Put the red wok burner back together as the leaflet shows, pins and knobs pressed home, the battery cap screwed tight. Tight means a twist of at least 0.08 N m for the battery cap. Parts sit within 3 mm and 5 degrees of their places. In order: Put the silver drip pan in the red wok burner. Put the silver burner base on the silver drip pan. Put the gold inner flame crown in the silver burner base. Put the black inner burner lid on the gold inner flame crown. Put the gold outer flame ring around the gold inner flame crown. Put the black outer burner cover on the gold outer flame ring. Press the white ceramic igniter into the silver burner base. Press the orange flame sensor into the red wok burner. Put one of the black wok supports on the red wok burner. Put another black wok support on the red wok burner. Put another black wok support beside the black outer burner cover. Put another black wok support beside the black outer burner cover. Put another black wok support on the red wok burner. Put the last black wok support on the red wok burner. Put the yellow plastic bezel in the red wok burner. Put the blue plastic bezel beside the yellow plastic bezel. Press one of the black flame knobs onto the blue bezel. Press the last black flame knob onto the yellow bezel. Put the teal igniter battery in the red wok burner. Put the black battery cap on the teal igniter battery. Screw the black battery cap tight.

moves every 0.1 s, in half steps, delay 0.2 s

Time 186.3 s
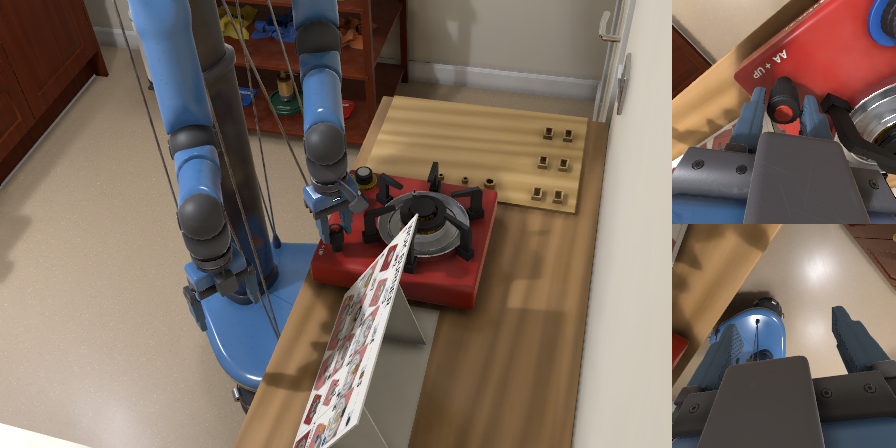C546 R425782475501600495416498445094e407747552 L473788526500600500584500554038e469730606

L500498503500396500500
L500500500500398500500
L500500500500398500500
L500500500501396502500
L500500500501396502500
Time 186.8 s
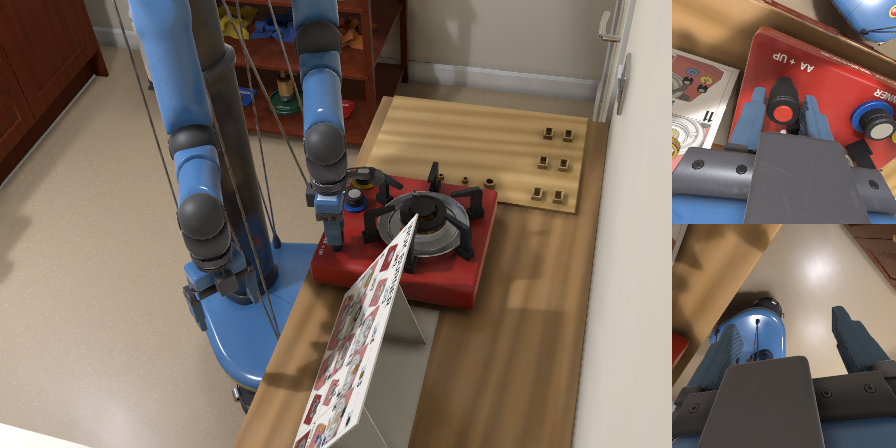C546 R425782475501600495416498445094e407747552 L473789526500600500503500600038e469730606

L500498500500396500500
L498498501500396500500
L498500501500396500500
L500500500500398500500
L500500500500398500500
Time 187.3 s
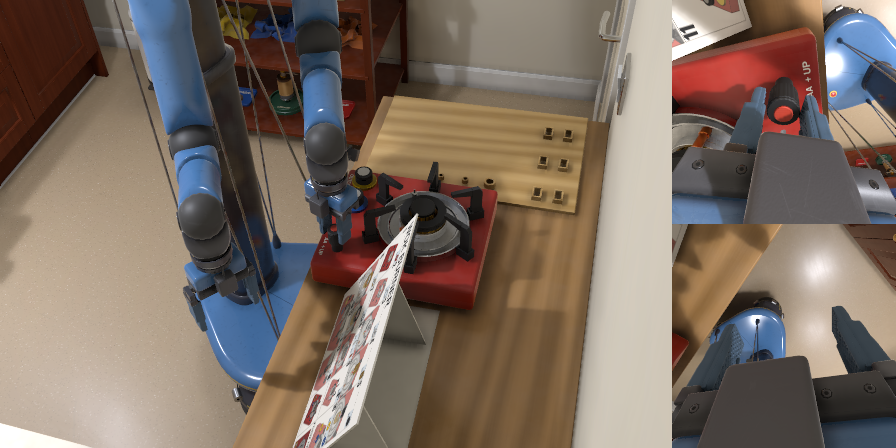C546 R425782475501600495416498445094e407747552 L473788526500600500418500557038e469730606

L500498500500396500500
L500498500500396500500
L501500502500398500500
L500500503500396500500
L498500501500396500500
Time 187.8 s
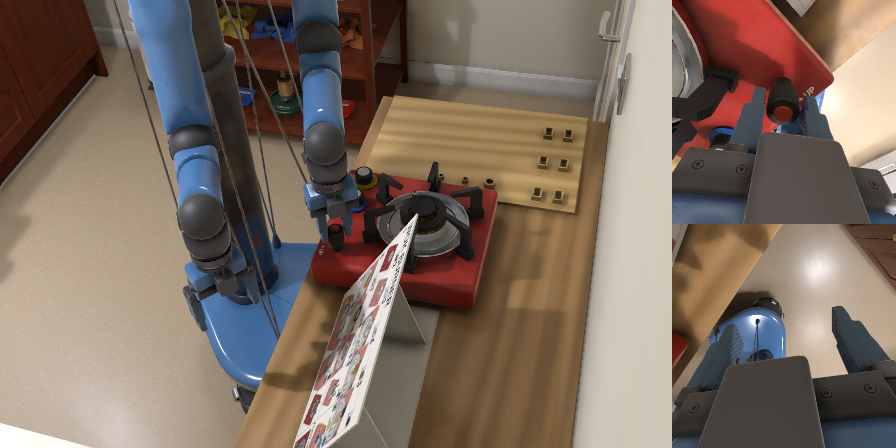C546 R425782475501600495416498445094e407747552 L473788526500600500404500473038e469730606

L500498500500398500500
L500498500500398500500
L500500500500396500500
L500500500498396501500
L500500500498396501500
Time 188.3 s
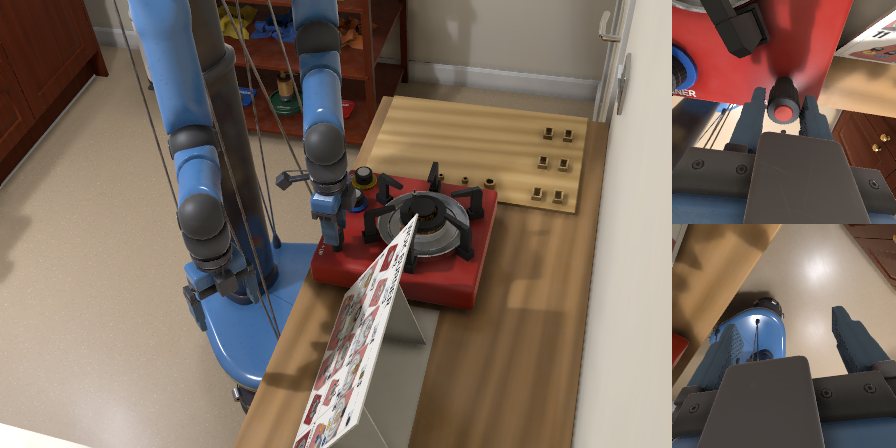C546 R425782475501600495416498445094e407747552 L473788526500600500479500402038e469730606

L500500500500396500500
L500498500500398500500
L500498500500398500500
L500500503500396500500
L500500500500396500500
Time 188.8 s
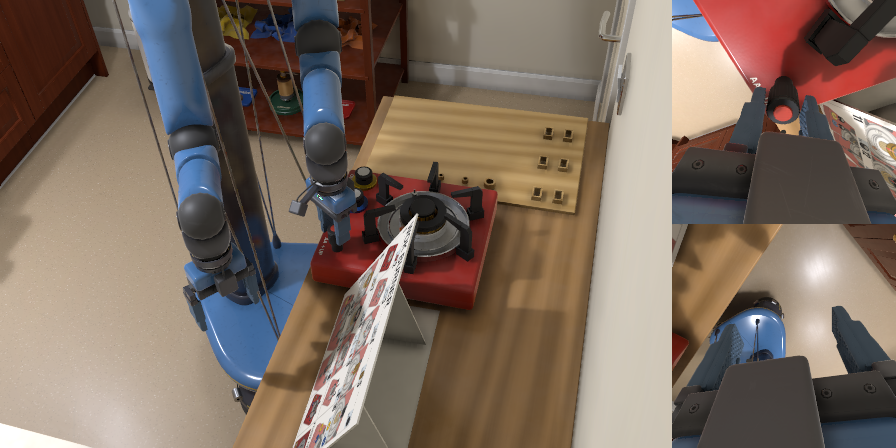C546 R425782475501600495416498445094e407747552 L473788526500600500569500428038e469730606

L500500500500420500500
L500498500500462500500
hold
hold
hold
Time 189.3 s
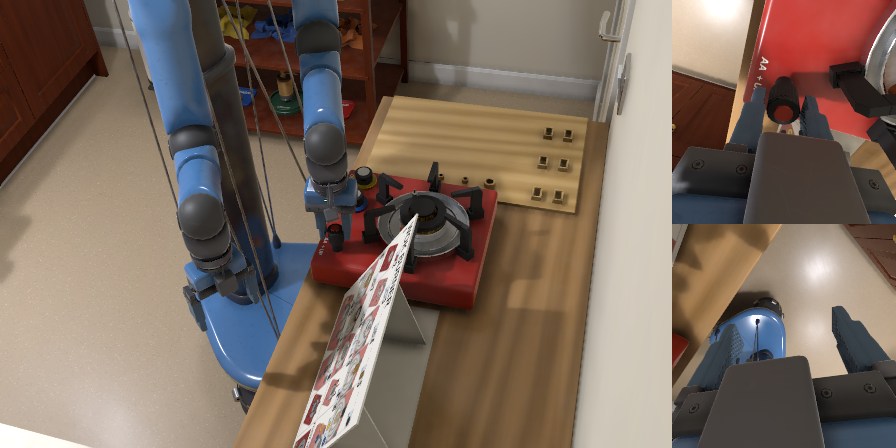C546 R425782475501600495416498445094e407747552 L473788526500600500599500486038e469730606

hold
L500502500
L500504500
hold
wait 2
L500498503500500500462
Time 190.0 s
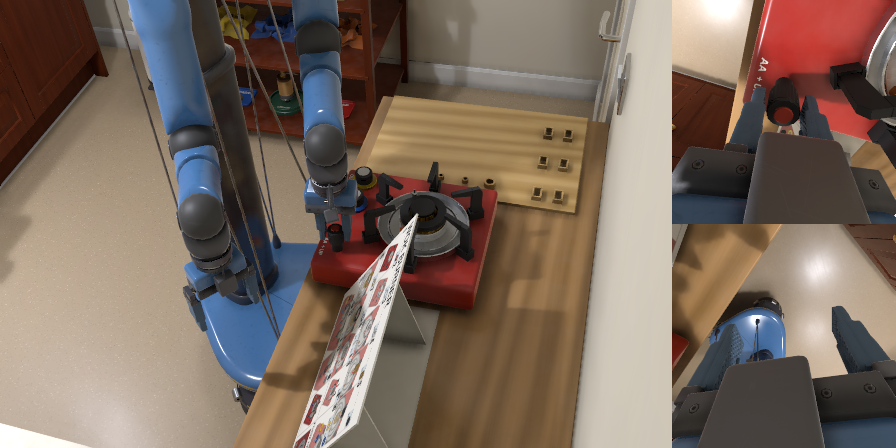C546 R425782475501600495416498445094e407747552 L473789526500600500599500486038e469730606

hold
L500500500
hold
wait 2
L500500500500524500500
L500500500500564500500
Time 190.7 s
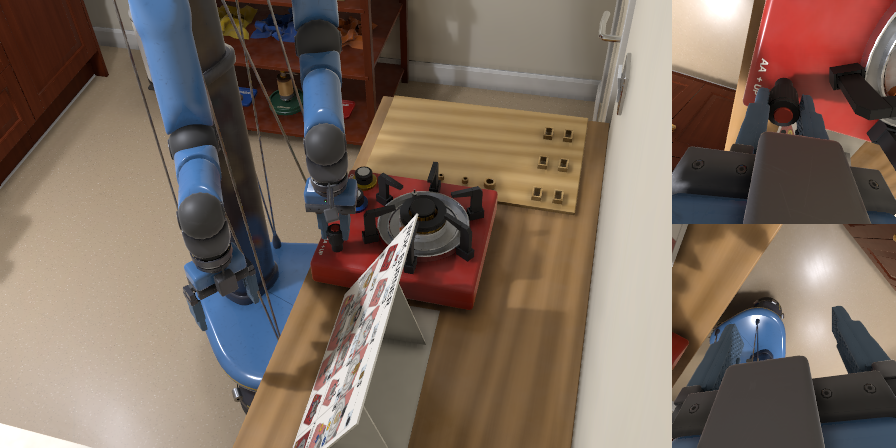C546 R425782475501600495416498445094e407747552 L473789526500600500599500486031e469730606

L500500500500592500500
L500500500500602500500
L500500500500604500500
L499500498500604500500
L500500500500604500500
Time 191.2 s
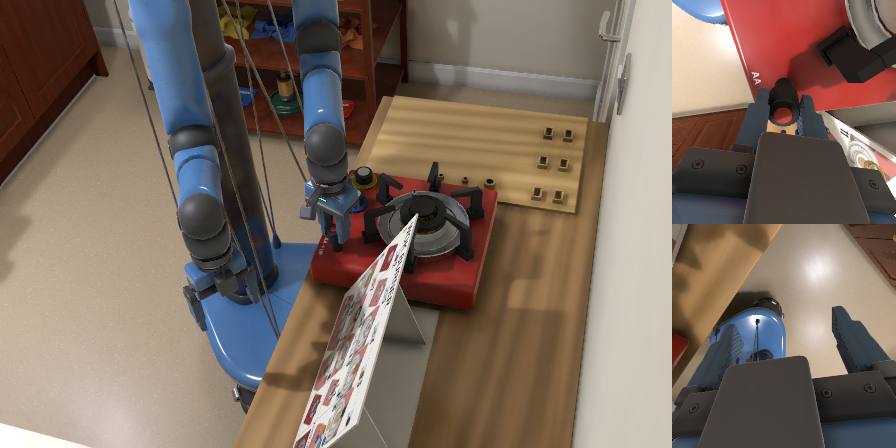C546 R425782475501600495416498445094e407747552 L473789526500600500573500431031e469730606

L498500501500604500500
L498500501500602500500
L498500501500604500500
L498500501500604500500
L498498501500604500500
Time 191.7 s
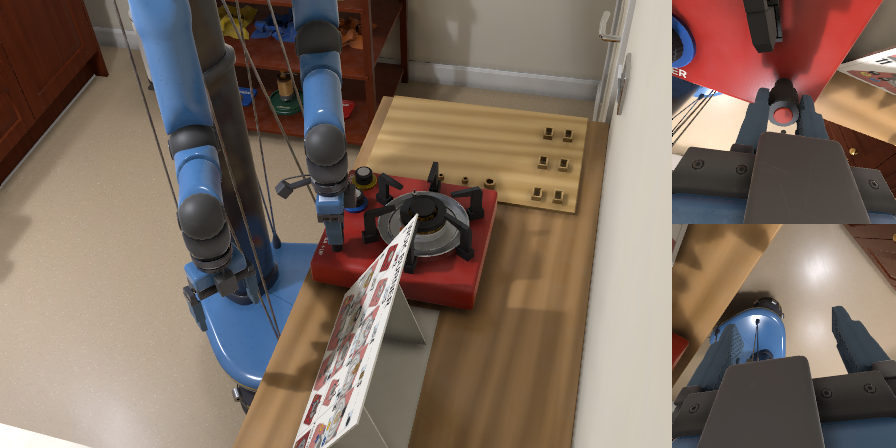C546 R425782475501600495416498445094e407747552 L473789526500600500483500401031e469730606

L498498501500604500500
L498498501500604500500
L498498501500604500500
L500498503500602500500
L500498503500602500500
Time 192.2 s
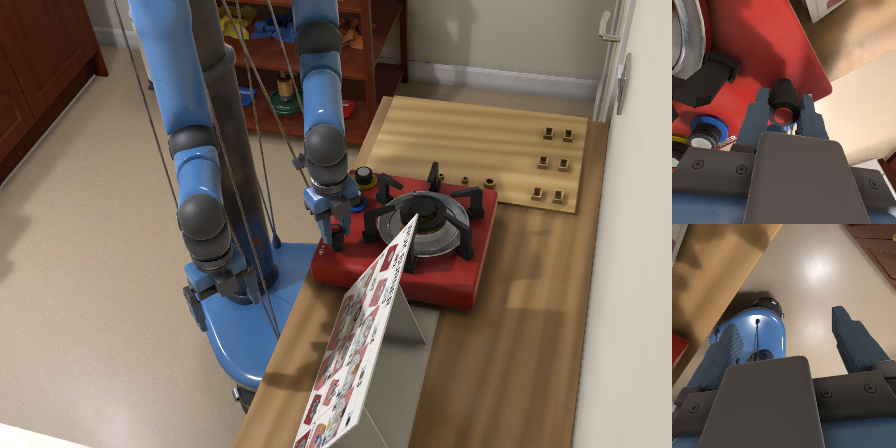C546 R425782475501600495416498445094e407747552 L473789526500600500409500460031e469730606

L500498503500604500500
L500498503500604500500
L500498503500604500500
L501498502500604500500
L501498502500602500500
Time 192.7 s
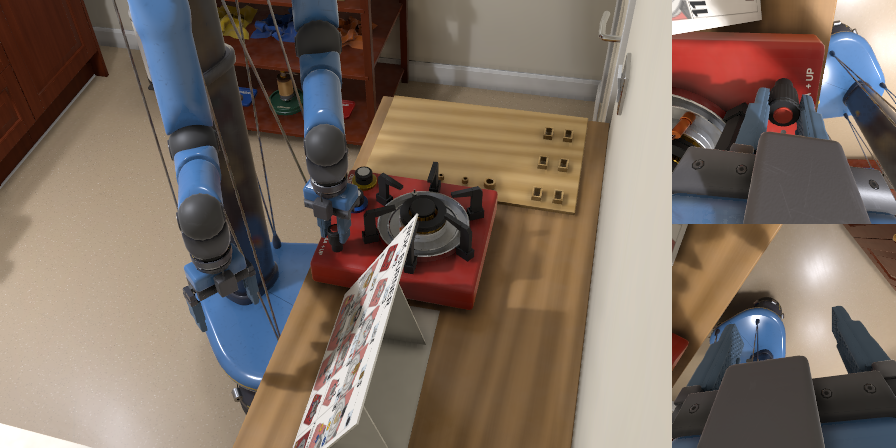C546 R425782475501600495416498445094e407747552 L473789526500600500416500554031e469730606

L501498502500602500500
L501498502500604500500
L501498502500604500500
L501498502499604498500
L501498502499604498500
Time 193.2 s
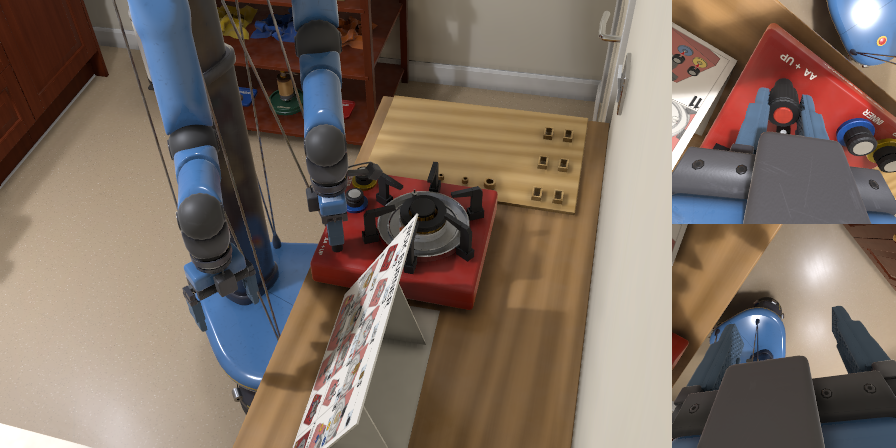C546 R424782475501600495416498445094e407747552 L472789526500600500498500600031e469730606

L500496500500604500500
L500496500500602500500
L500496500500604500500
L500496500500580500500
L500496500498538501500
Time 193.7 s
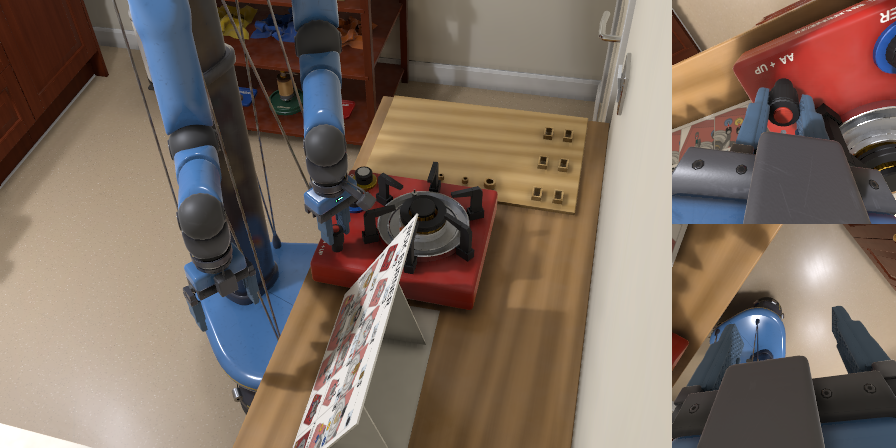C546 R425782475501600495416498445094e407747552 L473789526500600500582500557031e469730606

hold
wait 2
L500496500500500500500
L500496500500500500510
L500496500500500500507
hold
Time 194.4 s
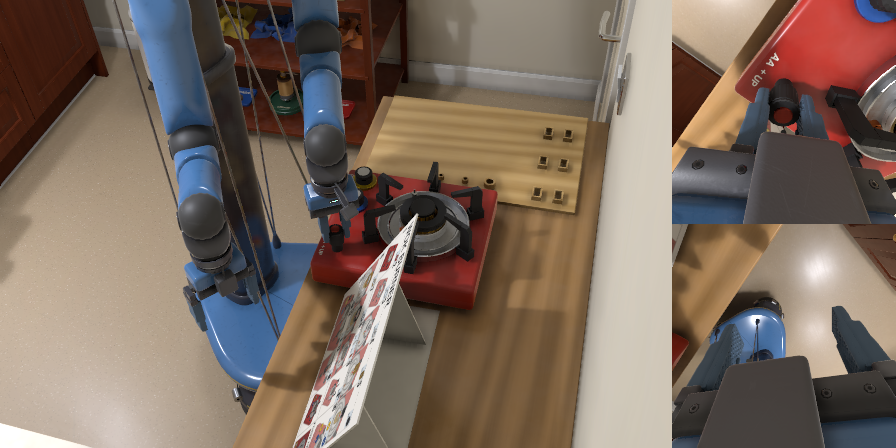C546 R425782475501600495416498445094e407747552 L473789526500600500597500524031e469730606

hold
L500502503500476500500
L501502502500434500500
L500500500500406500500
L500500500500396500500
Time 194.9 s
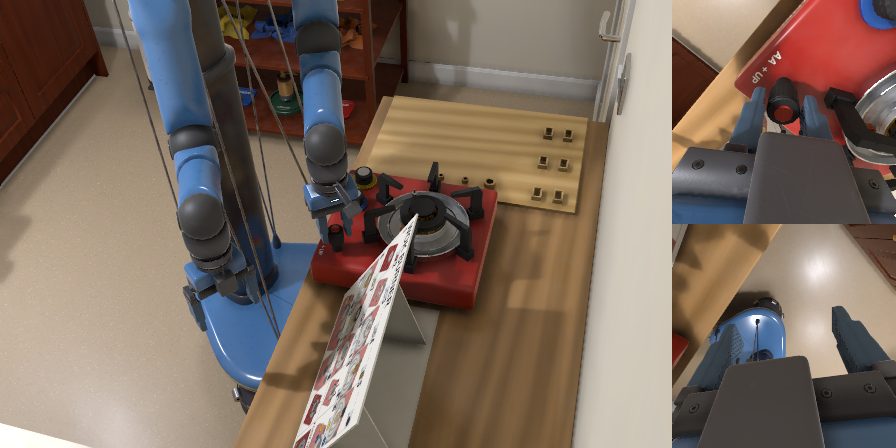C546 R425782475501600495416498445094e407747552 L473789526500600500595500531038e469730606

L498500501500394500500
L498500501500396500500
L500498500500396500500
L500500500500394500500
L500500500500394500500
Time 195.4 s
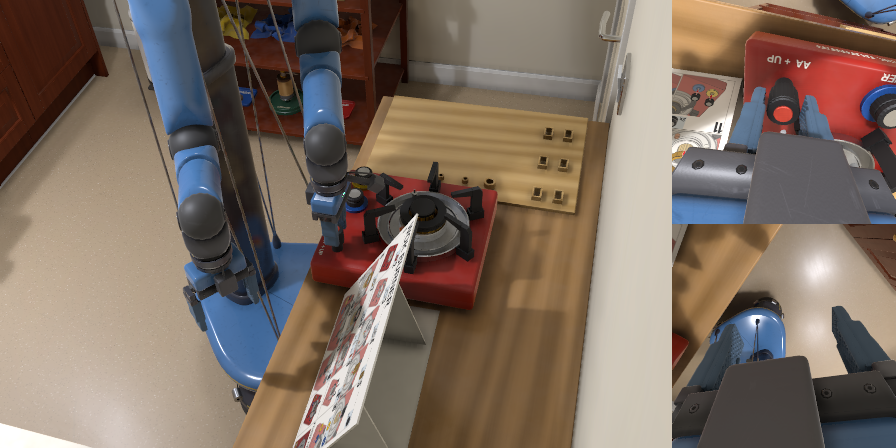C546 R425782475501600495416498445094e407747552 L473789526500600500521500598038e469730606

L500500500500396500500
L500498500500420500500
L498498501500462500500
hold
L501500502
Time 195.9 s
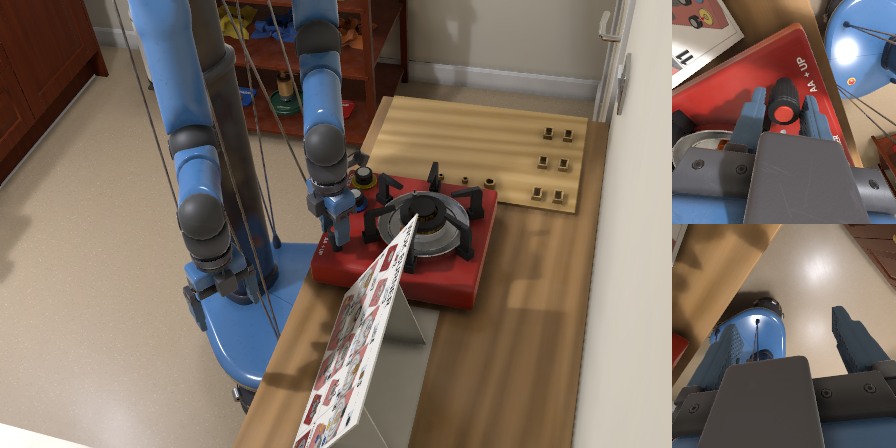C546 R425782475501600495416498445094e407747552 L473789526500600500439500579038e469730606

hold
hold
L500500500500500500462
hold
hold
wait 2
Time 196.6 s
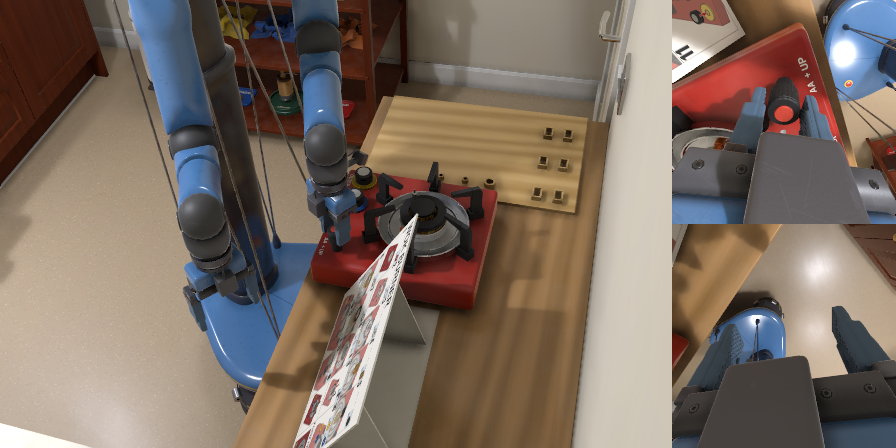C546 R425782475501600495416498445094e407747552 L473789526500600500438500579038e469730606

hold
L500498500500506500500
L500498500500544500500
L500498500500584500500
L500498500500600500500
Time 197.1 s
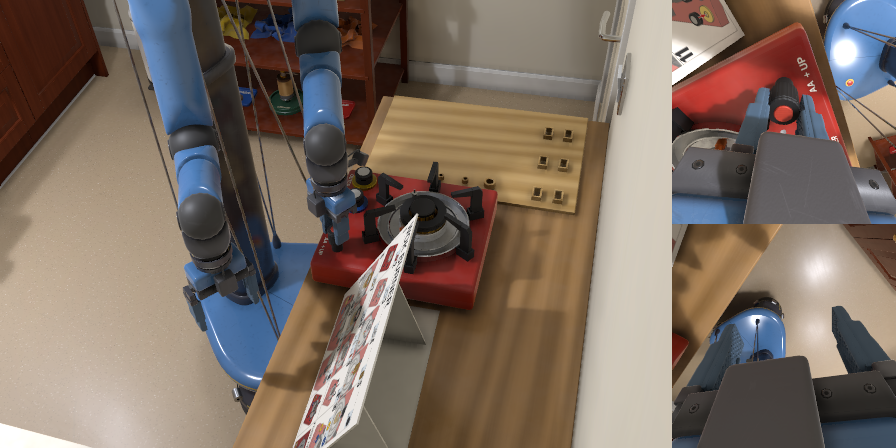C546 R425782475501600495416498445094e407747552 L473789526500600500443500582031e469730606

L500498500500602500500
L500498500500602500500
L498498501500604500500
L498498501500604500500
L498498501500596500500
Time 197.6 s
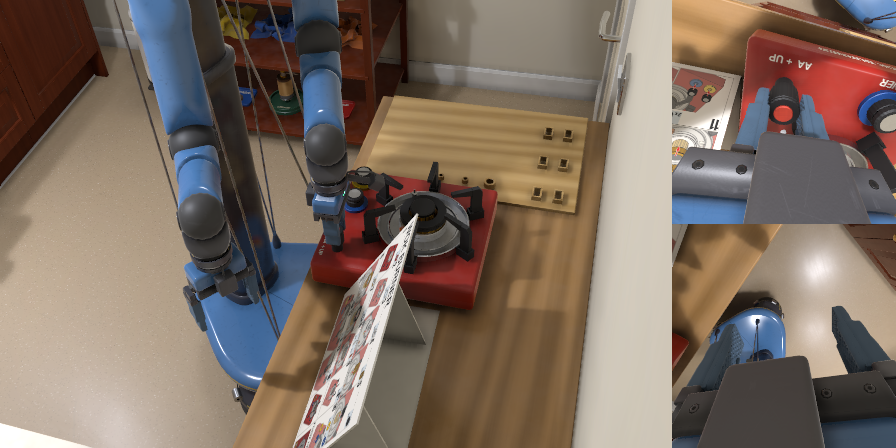C546 R425782475501600495416498445094e407747552 L473789526500600500534500594031e469730606

L500498500500562500500
hold
L500498500500506500500
hold
L498498501500502500529
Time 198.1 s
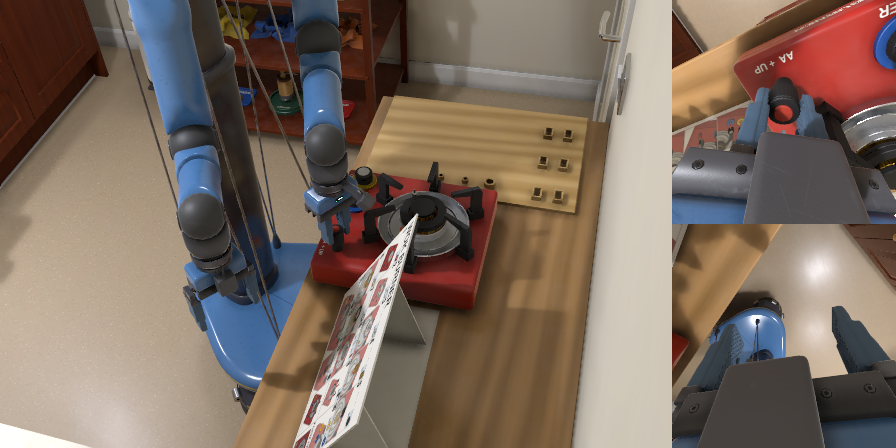C546 R425782475501600495416498445094e407747552 L473789526500600500578500563031e469730606

hold
hold
hold
L501500502500502500500
hold
L501496502
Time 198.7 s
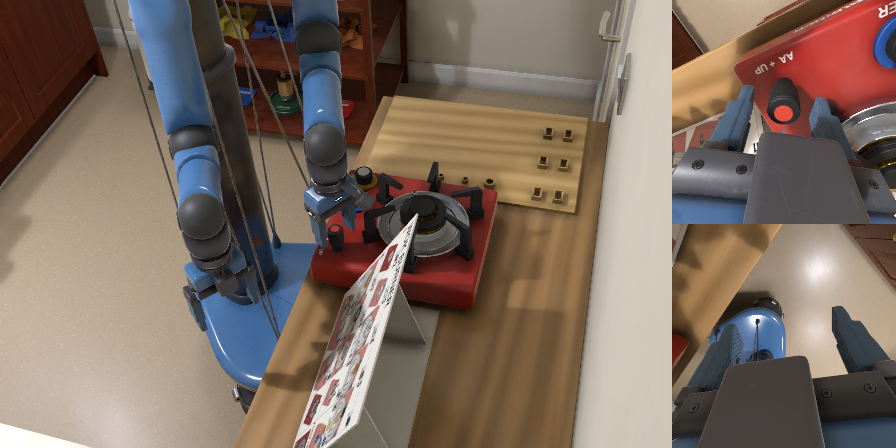C546 R425782475501600495416498445094e407747552 L473789526500600500579500562060e469730606

L501472504500498500500
L503446513499494498500
L513436541494484499500
L521436570492472499500
L527450591489464499500
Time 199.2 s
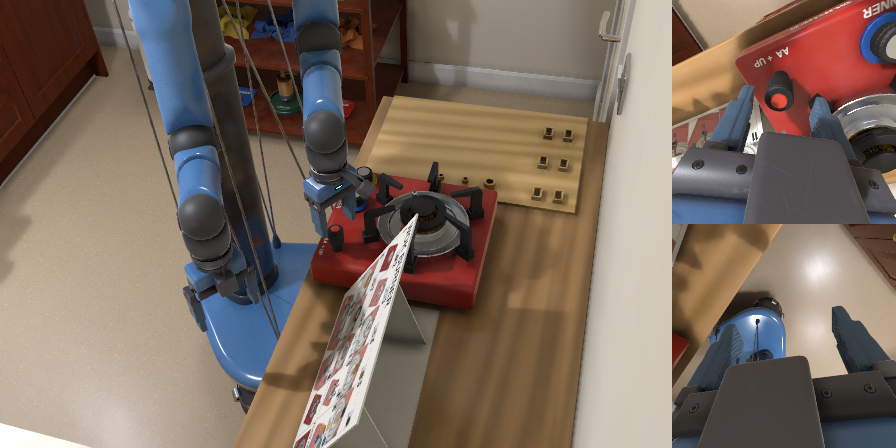C546 R425782475501600495416498445094e407747552 L473781528501600499577500564060e469731607

L533470604480458498500
L539486615479452499500
L540496622483450501500
L539500625487450503500
L539502625491450505500
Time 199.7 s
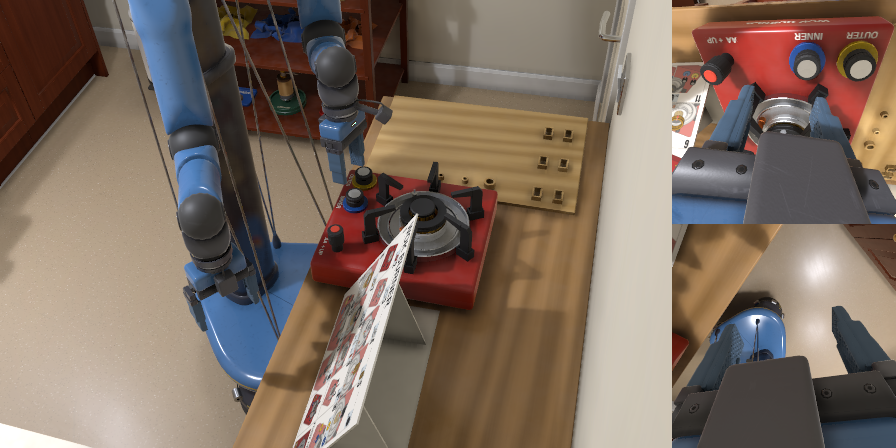C546 R425782475501600495416498445094e407747552 L482771555504599484547513587060e470745633

L539502625494450505500
L538502626497450505500
L535510616501454507500
L528522598503462507500
L519522565505474506500
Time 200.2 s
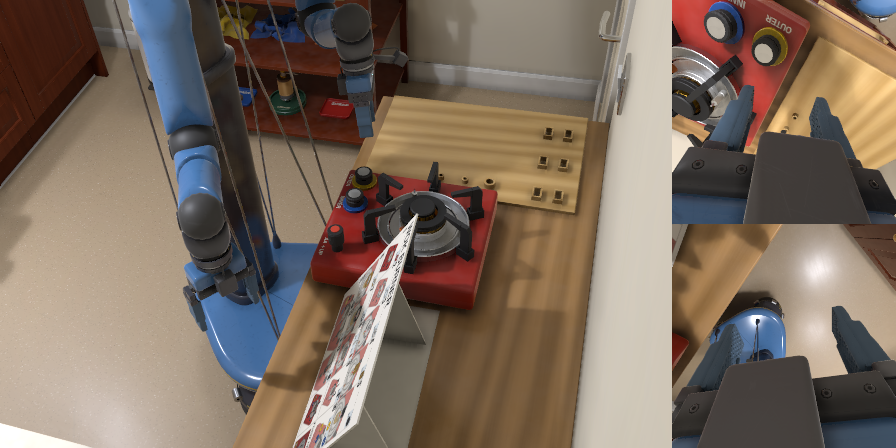C546 R425782475501600495416498445094e407747552 L492772589508597479503521598060e465751666

L507512528504488502500
hold
hold
hold
hold
